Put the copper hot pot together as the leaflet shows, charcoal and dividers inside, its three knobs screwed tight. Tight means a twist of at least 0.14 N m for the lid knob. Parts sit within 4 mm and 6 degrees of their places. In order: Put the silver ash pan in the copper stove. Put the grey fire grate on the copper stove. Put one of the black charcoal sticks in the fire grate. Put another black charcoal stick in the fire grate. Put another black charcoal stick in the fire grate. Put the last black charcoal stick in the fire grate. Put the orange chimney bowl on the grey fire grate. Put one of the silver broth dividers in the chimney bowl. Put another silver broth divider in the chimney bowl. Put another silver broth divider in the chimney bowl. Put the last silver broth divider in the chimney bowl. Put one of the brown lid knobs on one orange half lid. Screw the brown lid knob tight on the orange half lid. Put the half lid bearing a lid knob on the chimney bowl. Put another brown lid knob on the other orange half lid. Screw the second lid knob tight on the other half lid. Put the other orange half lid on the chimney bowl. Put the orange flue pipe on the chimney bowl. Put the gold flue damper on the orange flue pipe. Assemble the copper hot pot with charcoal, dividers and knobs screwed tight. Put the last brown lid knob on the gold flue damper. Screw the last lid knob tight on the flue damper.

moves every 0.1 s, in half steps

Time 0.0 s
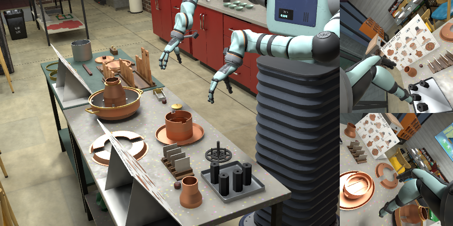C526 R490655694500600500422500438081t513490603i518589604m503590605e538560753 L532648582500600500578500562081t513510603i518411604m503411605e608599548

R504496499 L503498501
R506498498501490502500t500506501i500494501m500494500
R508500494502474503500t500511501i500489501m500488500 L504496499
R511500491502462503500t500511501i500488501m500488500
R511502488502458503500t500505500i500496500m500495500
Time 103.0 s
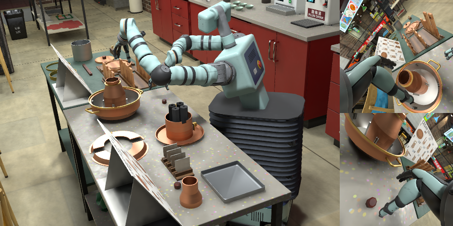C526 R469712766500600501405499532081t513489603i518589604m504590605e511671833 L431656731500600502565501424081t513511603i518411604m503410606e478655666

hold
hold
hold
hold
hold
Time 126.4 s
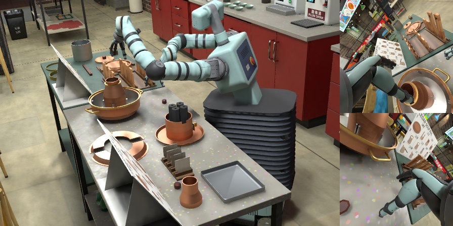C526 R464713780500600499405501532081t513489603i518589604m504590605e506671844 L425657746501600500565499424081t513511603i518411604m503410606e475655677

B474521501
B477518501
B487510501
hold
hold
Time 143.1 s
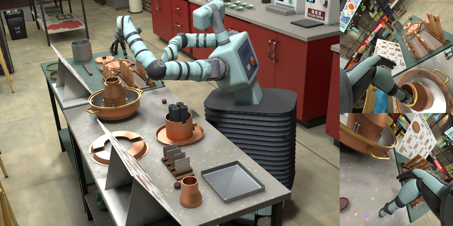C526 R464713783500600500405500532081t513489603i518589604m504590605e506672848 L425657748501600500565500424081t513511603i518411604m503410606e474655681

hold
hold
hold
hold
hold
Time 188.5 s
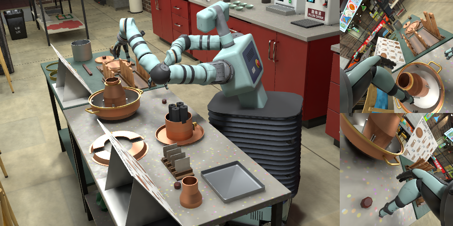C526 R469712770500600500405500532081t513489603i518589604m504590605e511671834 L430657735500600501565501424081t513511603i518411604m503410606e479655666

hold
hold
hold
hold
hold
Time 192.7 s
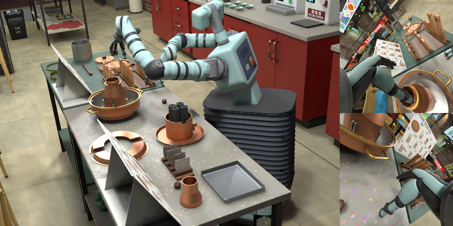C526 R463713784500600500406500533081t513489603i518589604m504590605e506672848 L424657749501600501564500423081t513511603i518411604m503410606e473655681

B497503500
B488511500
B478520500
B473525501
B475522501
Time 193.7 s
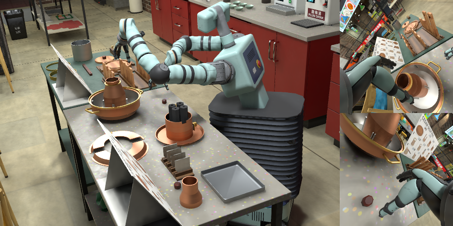C526 R469714770501600499406501533081t513489603i518589604m504590605e513672834 L430658736501600500564499423081t513511603i518411604m503410606e479655667

hold
hold
hold
hold
hold
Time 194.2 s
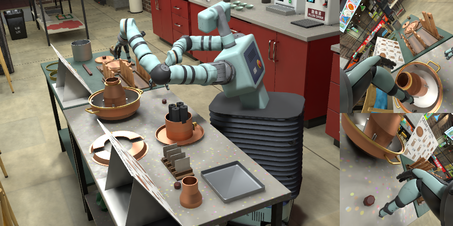C526 R470713769500600500406500533081t513489603i518589604m504590605e513672833 L431657735501600500564500423081t513511603i518411604m503410606e479655666

hold
L504496499
hold
hold
B505495500
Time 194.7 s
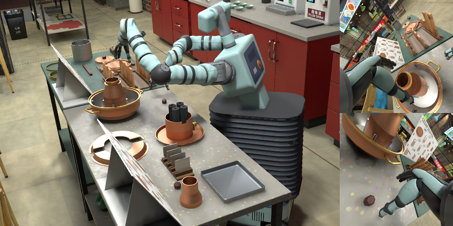C526 R470713769500600500406500533081t513489603i518589604m504590605e513672833 L431657734501600501564500423081t513511603i518411604m503410606e479655666

B516486501
B525478501
B526476501
B521480501
B511490500
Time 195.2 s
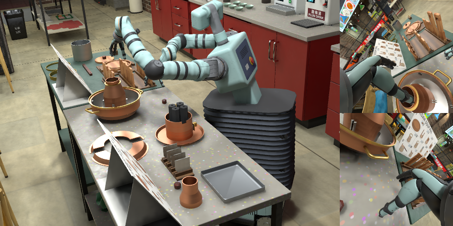C526 R462714785501600499405501532081t513489603i518589604m504590605e506672847 L423658750501600500564499423081t513511603i518411604m503410606e473655680

hold
hold
hold
hold
hold
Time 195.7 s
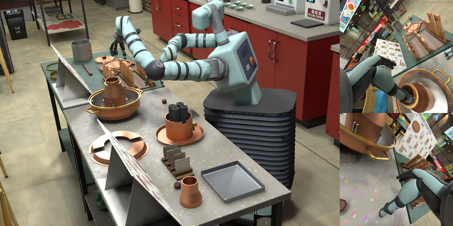C526 R463713783500600500405500532081t513489603i518589604m504590605e506672848 L424657749501600500564500423081t513511603i518411604m503410606e473655681

hold
hold
hold
hold
hold
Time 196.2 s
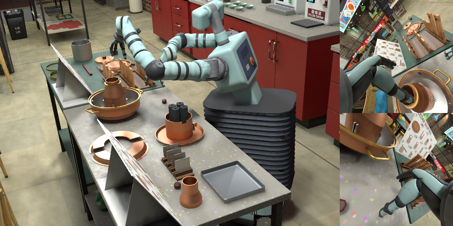C526 R463713783500600500405500532081t513489603i518589604m504590605e506672847 L424657748500600501564500423081t513511603i518411604m503410606e473655680

hold
hold
hold
hold
hold
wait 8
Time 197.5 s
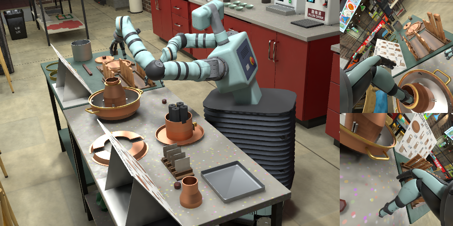C526 R463713783500600500405500532081t513489603i518589604m504590605e506672848 L424657748501600501564500423081t513511603i518411604m503410606e473655681

B496504500
B486513500
B477521500
L510492486 B475522500
B481517501
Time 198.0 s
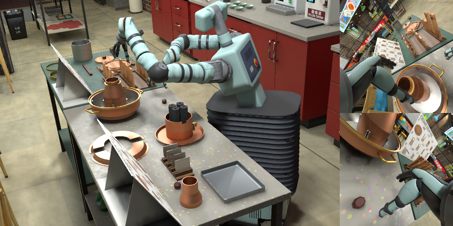C526 R467713774500600500405500532081t513489603i518589604m504590605e511671837 L428657740500600500564500423081t513511603i518411604m503410606e478655670

B491508501
hold
hold
hold
hold
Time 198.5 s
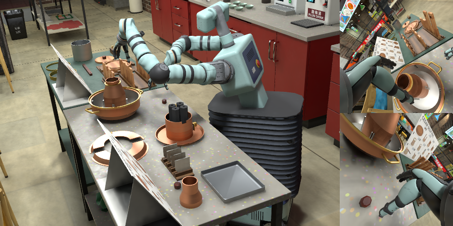C526 R469714771501600499405501532081t513489603i518589604m504590605e512672835 L430658737501600500564499423081t513511603i518411604m503410606e479655668

hold
hold
hold
hold
hold
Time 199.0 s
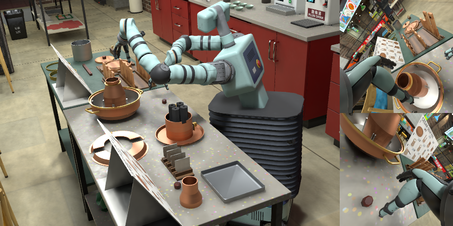C526 R469713770500600500405500532081t513489603i518589604m504590605e512672835 L430657735501600500564500424081t513511603i518411604m503410606e479655667

hold
hold
hold
B504496500
B514487501
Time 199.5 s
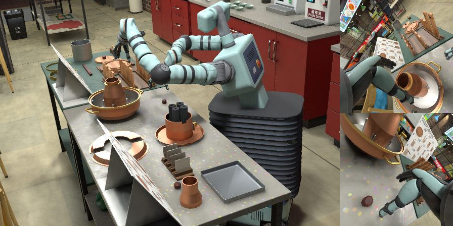C526 R469713770500600500405500532081t513489603i518589604m504590605e511672835 L430657735501600501564500424081t513511603i518411604m503410606e479655668

B523479501
B524478501
B518484501
hold
hold
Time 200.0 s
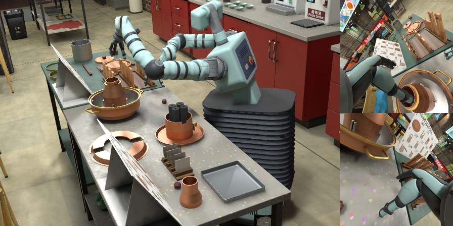C526 R463714784500600499405501532081t513489603i518589604m504590605e505671847 L424658749501600500565499424081t513511603i518411604m503410606e474655679

hold
hold
hold
hold
hold
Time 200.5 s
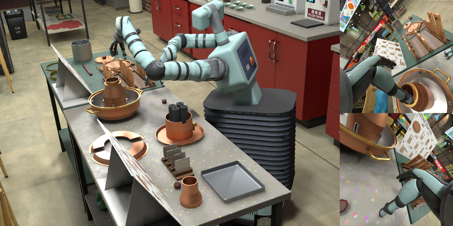C526 R463713782500600500405500532081t513489603i518589604m504590605e506672847 L424658748501600500565500424081t513511603i518411604m503410606e473655680

hold
hold
hold
hold
hold
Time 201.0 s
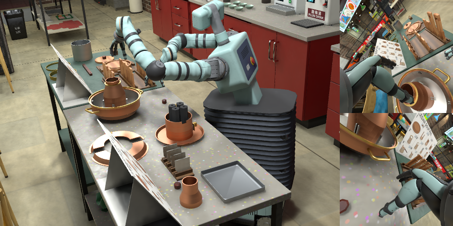C526 R463713782500600500405500532081t513489603i518589604m504590605e506672847 L425657747501600501565500424081t513511603i518411604m503410606e474655679

hold
hold
hold
hold
hold
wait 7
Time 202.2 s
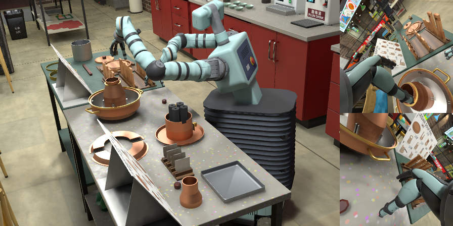C526 R463713782500600500405500532081t513489603i518589604m504590605e506672847 L425657747501600501565500424081t513511603i518411604m503410606e474655679

B497503500
B488511500
B479520501
B475523501
B479519501
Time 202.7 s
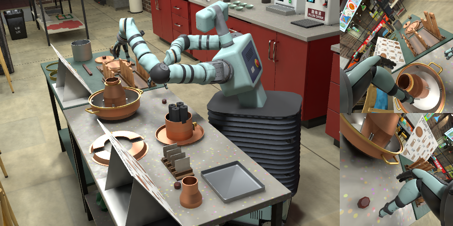C526 R469713769500600500405500532081t513489603i518589604m504590605e510671836 L431657734500600501565501424081t513511603i518411604m503410606e479655669

B489510500
hold
hold
hold
hold
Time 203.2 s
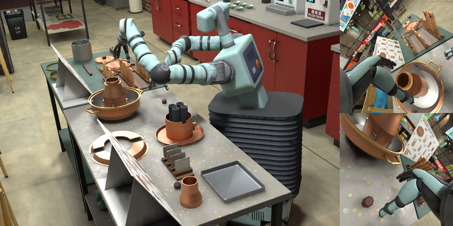C526 R469713769500600499405500532081t513489603i518589604m504590605e512672834 L430658735501600500565500424081t513511603i518411604m503410606e479655667

hold
hold
hold
hold
hold
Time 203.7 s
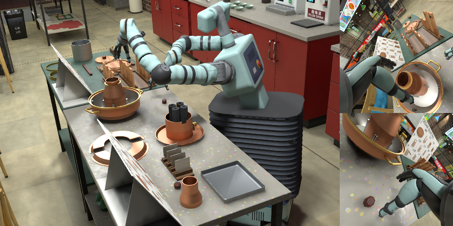C526 R469713769500600500405500532081t513489603i518589604m504590605e512672833 L431657734501600500565500424081t513511603i518411604m503410606e480655666

hold
L504496499
hold
B501499500
B508492500
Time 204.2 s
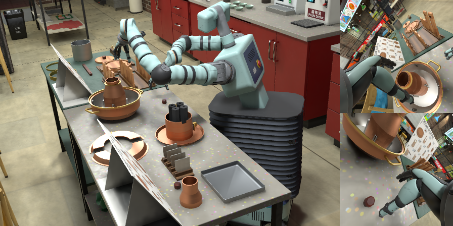C526 R469713768500600500405500532081t513489603i518589604m504590605e511672834 L431657734501600501565500424081t513511603i518411604m503410606e480655666

B518482500
B525476501
B525476500
B517483500
hold
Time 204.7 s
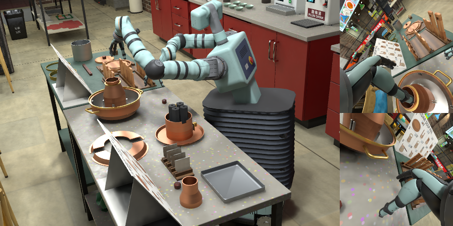C526 R462714785501600499405501532081t513489603i518589604m504590605e505672848 L423658750501600500565499424081t513511603i518411604m503410606e474655680

hold
hold
hold
hold
hold
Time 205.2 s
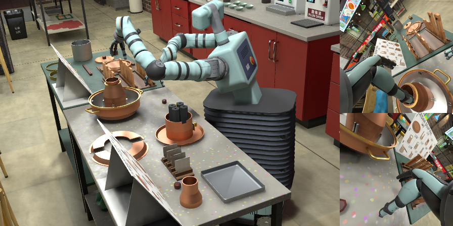C526 R463713783500600500405500532081t513489603i518589604m504590605e505672848 L425658748501600500565500424081t513511603i518411604m503410606e474655680

hold
hold
hold
hold
hold
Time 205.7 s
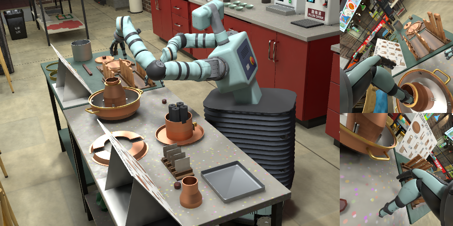C526 R463713783500600500405500532081t513489603i518589604m504590605e505672848 L425657748501600501565500424081t513511603i518411604m503410606e474655680

hold
hold
hold
hold
hold
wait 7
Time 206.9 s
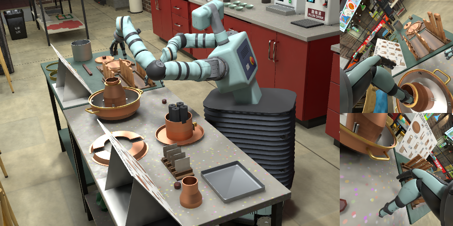C526 R463713783500600500405500532081t513489603i518589604m504590605e505672848 L425657748501600501565500424081t513511603i518411604m503410606e474655680

B499501500
B493507499
B484517499
B476525498
B475526498
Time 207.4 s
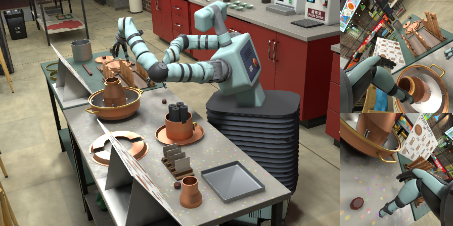C526 R467713775500600500405500532081t513489603i518589604m504590605e509671839 L428657741501600500565500424081t513511603i518411604m503410606e477655672

B482518499
hold
hold
hold
hold
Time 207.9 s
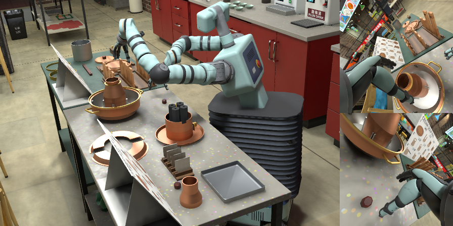C526 R469714770500600499405501532081t513489603i518589604m504590605e512672834 L430658736501600500564499424081t513511603i518411604m503410606e479655667

hold
hold
hold
hold
hold
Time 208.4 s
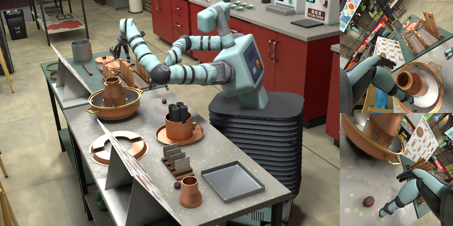C526 R469713769500600500405500532081t513489603i518589604m504590605e512672834 L430657734501600500565500424081t513511603i518411604m503410606e479655667

hold
hold
hold
hold
B502498500
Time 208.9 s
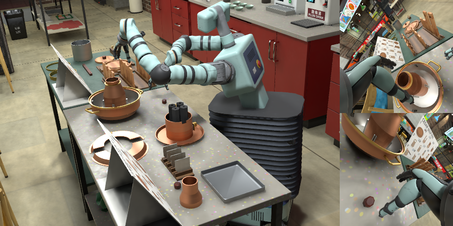C526 R469713769500600500405500532081t513489603i518589604m504590605e512672834 L430657734501600501565500424081t513511603i518411604m503410606e479655666

B511490500
B520480501
B525475501
B522478500
B513488500
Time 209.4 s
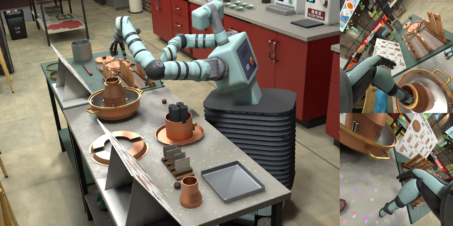C526 R463714783500600499405501532081t513489603i518589604m504590605e506672847 L424658749501600500565499424081t513511603i518411604m503410606e474655679

hold
hold
hold
hold
hold
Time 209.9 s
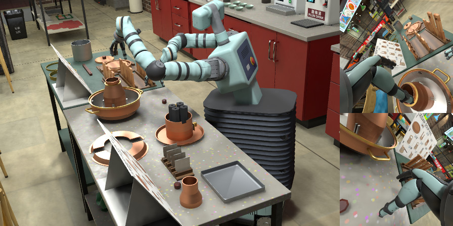C526 R464713782500600500405500532081t513489603i518589604m504590605e506672847 L425657747500600501565500424081t513511603i518411604m503410606e473655680

R501498504
hold
hold
hold
hold
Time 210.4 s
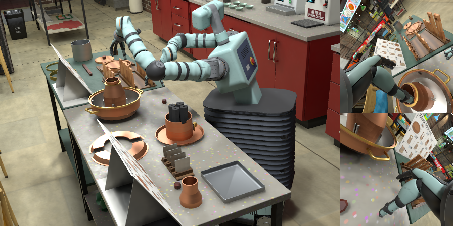C526 R463713782500600500405500532081t513489603i518589604m504590605e505672847 L425657747501600501565500424081t513511603i518411604m503410606e473655680

hold
hold
hold
hold
hold
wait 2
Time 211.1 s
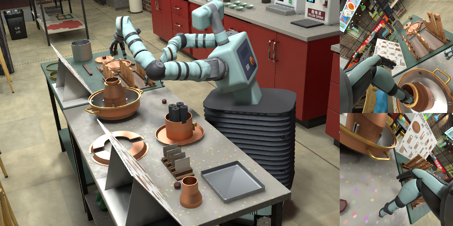C526 R463713782500600500405500532081t513489603i518589604m504590605e505672847 L425657747501600501565500424081t513511603i518411604m503410606e473655680

hold
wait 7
B496504500
B487513499
B478521498
B475524499
